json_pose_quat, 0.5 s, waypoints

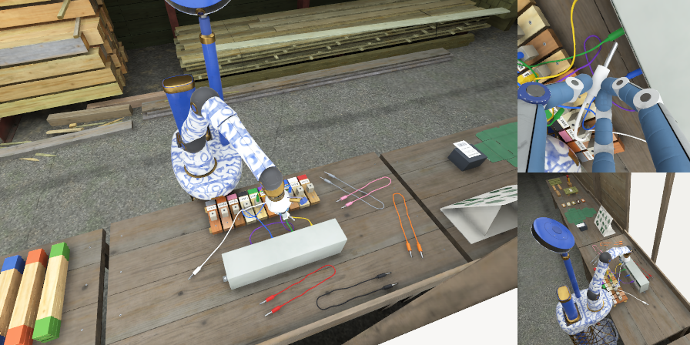R 483 261 212, -3 21 -98, 51 -84 -20, 5, tips 0 -22 146, 7 1 148, -3 1 145. Base. Camera 962 39 1092, -61 17 -77, 30 95 -3
{"arm": {"position": [0.483, 0.261, 0.212], "rotation": [0.106, -0.958, -0.266, -0.011], "gripper": 0.005, "thumb": [0.000, -0.022, 0.146], "index": [0.007, 0.001, 0.148], "middle": [-0.003, 0.001, 0.145]}, "base": [0.000, 0.000, 0.000]}

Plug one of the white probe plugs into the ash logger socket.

{"arm": {"position": [0.458, 0.371, 0.137], "rotation": [-0.051, -0.977, -0.146, -0.146], "gripper": 0.017, "thumb": [0.000, -0.003, 0.137], "index": [-0.021, -0.012, 0.126], "middle": [0.019, -0.011, 0.128]}}
